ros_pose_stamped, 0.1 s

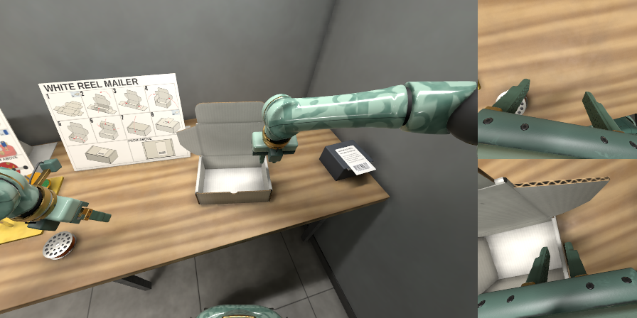R 526 -89 123, 26 1 -97, 5 -100 0, 28. L 359 394 96, 26 -6 -96, -17 -99 1, 91. Base. Head 0 50. Camera 151 0 568, 64 0 -77, 0 -100 0
right_pose: {position: {x: 0.5259, y: -0.0886, z: 0.1233}, orientation: {x: -0.991, y: -0.024, z: -0.130, w: 0.001}}
right_gripper: {position: 0.0277}
left_pose: {position: {x: 0.3586, y: 0.3945, z: 0.0958}, orientation: {x: 0.987, y: -0.084, z: 0.133, w: 0.018}}
left_gripper: {position: 0.0914}
base: {forward: 0.0000, left: 0.0000, turn_left: 0.000}
head: {pan: 0.001, tilt: 0.871}

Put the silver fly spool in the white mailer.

right_pose: {position: {x: 0.5260, y: -0.0889, z: 0.1226}, orientation: {x: -0.991, y: -0.024, z: -0.130, w: 0.001}}
left_pose: {position: {x: 0.3269, y: 0.4506, z: 0.0893}, orientation: {x: 0.985, y: -0.106, z: 0.132, w: 0.017}}
base: {forward: -0.0001, left: 0.0000, turn_left: 0.000}
head: {pan: 0.004, tilt: 0.870}
